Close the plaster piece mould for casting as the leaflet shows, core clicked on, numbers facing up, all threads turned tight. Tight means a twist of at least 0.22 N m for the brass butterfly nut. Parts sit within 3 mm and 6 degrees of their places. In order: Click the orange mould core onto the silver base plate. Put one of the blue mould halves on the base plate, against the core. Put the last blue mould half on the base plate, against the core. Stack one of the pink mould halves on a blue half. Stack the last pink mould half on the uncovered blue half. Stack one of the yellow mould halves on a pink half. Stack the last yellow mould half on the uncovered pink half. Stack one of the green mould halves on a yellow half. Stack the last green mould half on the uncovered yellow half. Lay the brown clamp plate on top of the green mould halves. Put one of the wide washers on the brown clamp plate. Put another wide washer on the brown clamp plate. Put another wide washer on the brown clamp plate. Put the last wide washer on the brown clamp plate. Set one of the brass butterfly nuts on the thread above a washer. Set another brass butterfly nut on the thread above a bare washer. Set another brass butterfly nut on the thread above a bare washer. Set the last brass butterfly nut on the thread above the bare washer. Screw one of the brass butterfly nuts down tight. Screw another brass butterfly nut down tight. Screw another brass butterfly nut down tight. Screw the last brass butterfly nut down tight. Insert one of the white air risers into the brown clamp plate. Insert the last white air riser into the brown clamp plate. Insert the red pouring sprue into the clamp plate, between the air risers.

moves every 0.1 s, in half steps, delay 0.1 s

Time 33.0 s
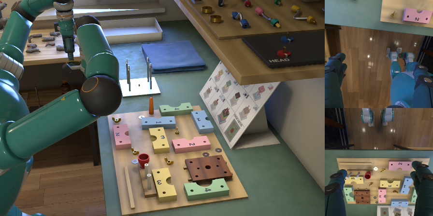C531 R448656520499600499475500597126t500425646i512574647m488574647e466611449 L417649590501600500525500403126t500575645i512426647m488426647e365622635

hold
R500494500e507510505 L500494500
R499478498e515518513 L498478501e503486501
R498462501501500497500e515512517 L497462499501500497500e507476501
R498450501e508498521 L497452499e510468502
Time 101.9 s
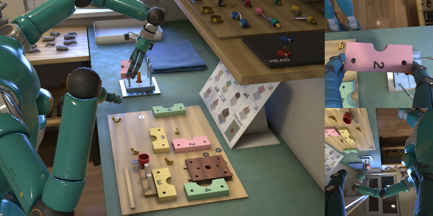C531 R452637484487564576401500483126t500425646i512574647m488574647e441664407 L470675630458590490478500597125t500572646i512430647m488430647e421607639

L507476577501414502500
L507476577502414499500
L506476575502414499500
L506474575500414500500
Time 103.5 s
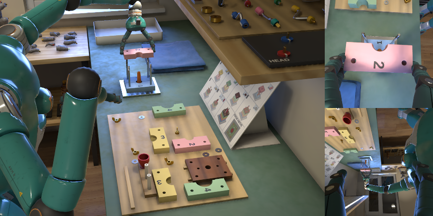C531 R452637484487564576401500483126t500425646i512574647m488574647e441664408 L474676667507590457402499482125t500572646i512430647m488430647e407614653

L495500498495498494500
L493500499493498495500
L494502501495498494500
L496506500
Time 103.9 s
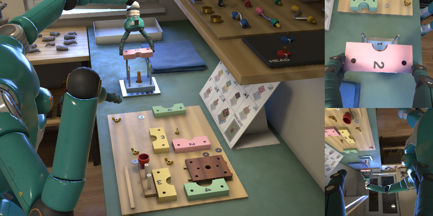C531 R452637484487564576401500483126t500425646i512574647m488574647e441664408 L473676667512588454402503480125t500572646i512430647m488430647e403614655

L497510499
L500516500
L500520500
L498522501
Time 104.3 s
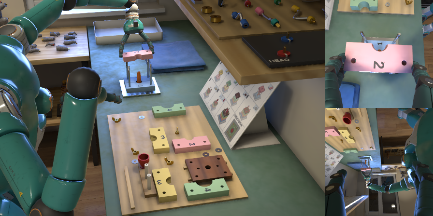C531 R452637484487564576401500483126t500425646i512574647m488574647e441664408 L473680667512588453402503480125t500572646i512430647m488430647e402616655

L498524501
L500526500
L500526500
L498516501
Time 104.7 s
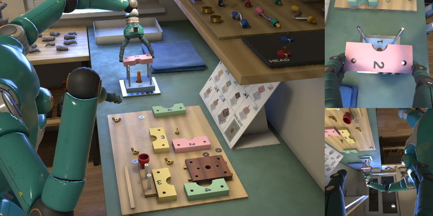C531 R452637484487564576401500483126t500425646i512574647m488574647e441664408 L473685667512588453402503480125t500572646i512430647m488430647e403618656

hold
hold
L498512501503502505500
L501526502505502511500
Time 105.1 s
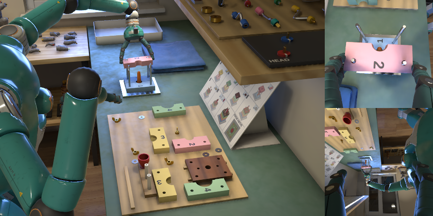C531 R452637484487564576401500483126t500425646i512574647m488574647e441664408 L473687667511588454402503481125t500572646i512430647m488430647e404619655

L500544500
L498554501
L498554501
L498554501
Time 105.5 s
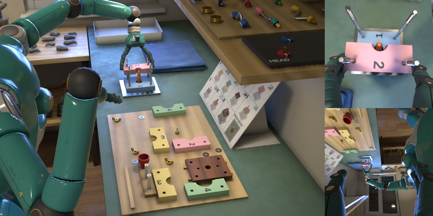C531 R452637484487564576401500483126t500425646i512574647m488574647e441664408 L473698667508589455402499481125t500572646i512430647m488430647e407624655

L498542501t500465505i500532505m500531505
L498526501
hold
hold
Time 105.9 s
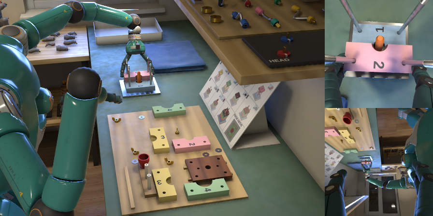C531 R452637484487564576401500483126t500425646i512574647m488574647e441664408 L473704667508589455402499481125t500572646i512430647m488430647e409628654

L498500501
hold
Lt500474505i500524505m500524505
Lt500491502i500508502m500508502
Lt500501500i500499500m500499500
Lt500502500i500498500m500498500
Lt500503500i500498500m500496500
Lt500504499i500497499m500496499
Lt500506497i500495497m500494497
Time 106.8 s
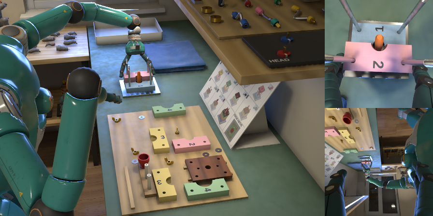C531 R452637484487564576401500483126t500425646i512574647m488574647e441664408 L472704667508589455402499481126t500576645i512425646m488424646e408628654

Lt500504497m500495497
Lm500497498
Li500498500m500499500
hold
hold
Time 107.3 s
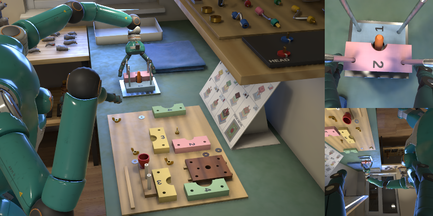C531 R452637484487564576401500483126t500425646i512574647m488574647e441664408 L472704667508589455402499481126t500580642i512420644m488420644e408628654

L500498500m500501500
L500488500
L500474500
L500452500
L500430500t500497503i500507503m500503502
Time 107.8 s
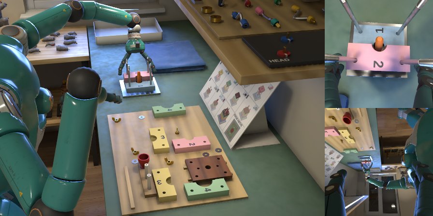C531 R452637484487564576401500483126t500425646i512574647m488574647e441664408 L472700667508589455402500481126t500580642i512420644m488421644e407625655

L500410500t500489503i500515502m500511503
L502402495499504503500t500488503i500514502e499452489
L507416483501518502500t500490501i500511500m500510501
L514438469500534500500t500497500i500512500m500513500
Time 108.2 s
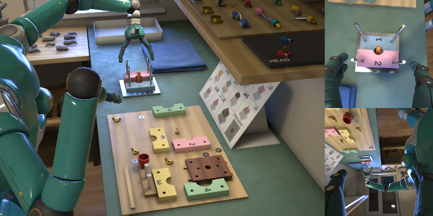C531 R452637484487564576401500483126t500425646i512574647m488574647e441664408 L473680667506589455401499484119t500569646i512435647m488431646e407615653

L520466450500554500500t500497500i500512500m500512500
L527490433500570500500t500492500i500512500m500512500
L530508420503580501500t500491500i500512500m500513500
L532516415502586499500t500491500i500505500m500512500
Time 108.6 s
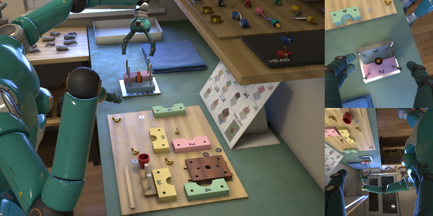C531 R452637484487564576401500483126t500425646i512574647m488574647e441664408 L477674654487590458404499528098t500562646i512449647m488445646e420616644

L531516413502590499500t500492500i500505500m500505500
L531516413502590499500t500491500i500504500m500505500
L531516413501590497500t500491499i500504500
L531518413501588497500t500493500i500501500m500501500
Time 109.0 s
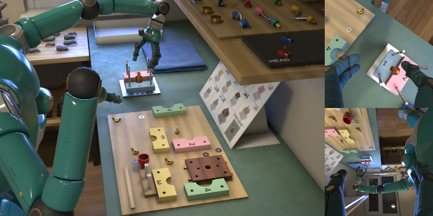C531 R452637484487564576401500483126t500425646i512574647m488574647e441664408 L483678636464590477444499583080t500552646i512455647m488454646e433618630

L530518412499588498500t500494500i500508500m500508500
L530516412499588498500t500499500i500501500m500501500
L528516412498588496500t500498500e525482438
L526516413498590496500t500493500i500504500m500504500
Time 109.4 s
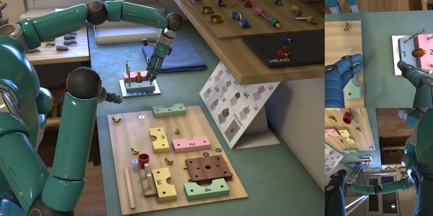C531 R452637484487564576401500483126t500425646i512574647m488574647e441664408 L490682617459591504509499600070t500546646i512459647m488459646e440616615

L526516413498588496500t500498500i500499500m500499500
L526518413498588496500
L524516414499588498500i500497500
L524516414497588499500
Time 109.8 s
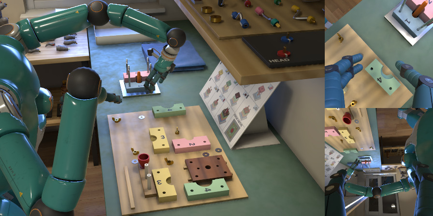C531 R452637484487564576401500483126t500425646i512574647m488574647e441664408 L496686598472592528570499572068t500543646i512459647m488458646e443613604

L524518414497588499500
L524516414496588497500
L525516416495590498500
L523516417496590500500
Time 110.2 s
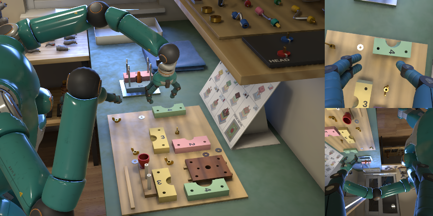C531 R452637484487564576401500483126t500425646i512574647m488574647e441664408 L502689579496592538599499511069t500544646i512458647m488457646e445612596

L523516417497588499500e503496474
L524516419496588500500e503498479
L526518418496590502500
L525518420498588501500
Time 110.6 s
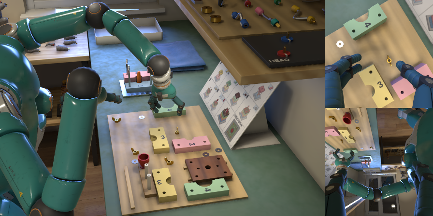C531 R452637484487564576401500483126t500425646i512574647m488574647e441664408 L508693561520593530584500446069t500544646i512457647m488457646e445613591

L524518423498586501500
L524520428496580502500
L520524441498564501500
L515522459498548501500
